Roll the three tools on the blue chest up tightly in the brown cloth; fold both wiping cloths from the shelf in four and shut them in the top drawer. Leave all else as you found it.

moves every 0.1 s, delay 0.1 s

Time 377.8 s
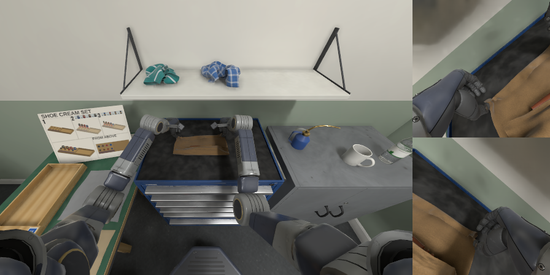C546 R524635390491598516486483598022t515528624i521565625m504565625r487566622l472568609e537620285 L461635388509598516486517402024t515473624i521434626m504434625r488433622l472431609e421615287 E500546

hold
R500499499502494500500t500503500r500499500l500499500 L501499499501506500500t500498499i500502499r500502500l500503500
R499499499503487499500t501508498i500497499m500498499 L502499499502512501500t501491498i500505499m500501500e492495501
R500499499503485499500t500503499i500499500m500499500 L502499499503514502500t500497499i500502499m500500501r500502500
R500498500503485499500t501507498i500496499m500497499 L501500499503515502500t501490498i499505499m500502500
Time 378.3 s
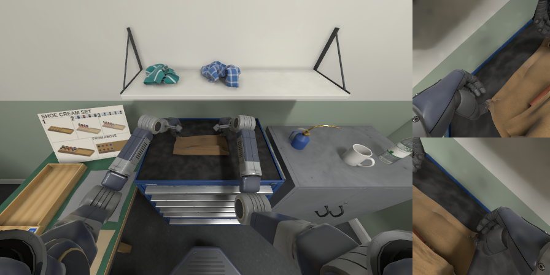C546 R524635390490598518471480594015t515534623i521563625m504564625r487565622l472567609e539620286 L462635388510598517472519406017t516467623i521437625m504434625r488435622l472433609e419613287 E500546

R499499500502485499500t500499500i500501500m500501500 L502499499503515501500t501484495i499509497m500505498
R499499499502486499500t500504499i500498500m500499500 L502499499503515501500t502482494i499509497
R500499499503486499500t499494502i500502501m500501501 L502499499503515501500t499509503i501495502m500500501
R500499499503485499500i500501501 L501499499502514501500i501492503
R500499499503485498500 L501499499502514501500
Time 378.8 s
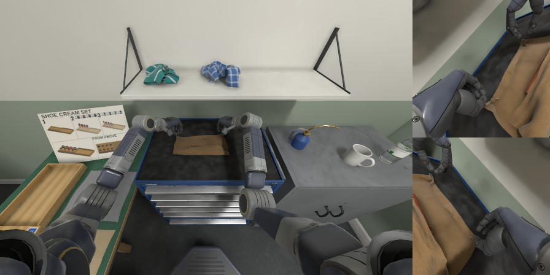C546 R523634390487597519445477581017t515532624i521564625m504564625r487565622l472567609e543618289 L462635389513597519446523419012t516465623i521438625m504437625r488435622l472433609e416611288 E500546

R500499499502486498500t500498500 L502499499503515501500m500499500
R500500499502486499500 L502499499503515502500
R500500499502485499500 L502500499502515502500
R500500499502485498500 L502500499502515502500
R500499499502486498500 L502501499501514502500
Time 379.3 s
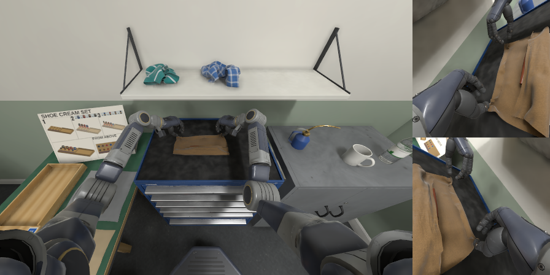C546 R523635391485597519424476561020t515530624i521564626m504564625r487565622l472567609e546614294 L463635389515597519424524439019t515470624i521436625m504436625r488435622l472433609e417607292 E500546

R500500499501486499500 L502501499501514502500
R500501499501485499500 L501501499502515502500
R500501499502485498500 L501501500502515502500
R500501499502486498500 L502502499502515502500
R500501499502486498500 L502501499502514502500
